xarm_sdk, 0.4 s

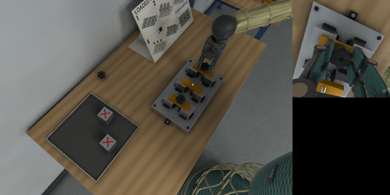R 561 -360 101, 0 0 -100, -100 -6 0, 36. Base. Camera 497 288 855, 24 -40 -88, -84 -55 2
arm.set_servo_cartesian([560.9, -360.2, 101.0, 180.0, -0.2, -86.5])
arm.set_gripper_position(271)
base.move(0.0, 0.0, 0.0)

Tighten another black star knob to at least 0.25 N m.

arm.set_servo_cartesian([561.0, -360.0, 100.7, 180.0, -0.1, -104.5])
arm.set_gripper_position(187)
base.move(0.2, 0.0, 0.0)
